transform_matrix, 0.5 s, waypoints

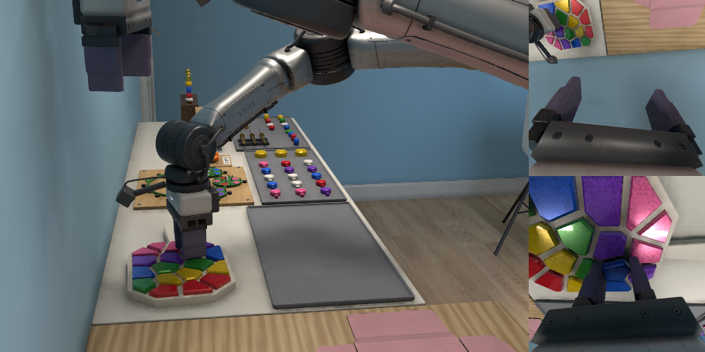R 602 -123 885, 0 -1 -100, 49 -87 1, 36. L 614 120 1211, 0 0 -100, 0 100 0, 94. Base. Camera 333 907 1345, 13 -94 -31, -99 -14 0
right matrix: 0.872 0.489 0.001 0.602 0.489 -0.872 -0.011 -0.123 -0.004 0.010 -1.000 0.885; gripper: 0.036
left matrix: -1.000 0.000 0.000 0.614 0.000 1.000 0.000 0.120 0.000 0.000 -1.000 1.211; gripper: 0.094
base: 0.000 0.000 0.000

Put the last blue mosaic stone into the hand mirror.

right matrix: 0.872 0.489 0.001 0.602 0.489 -0.872 -0.011 -0.123 -0.004 0.010 -1.000 0.882; gripper: 0.051
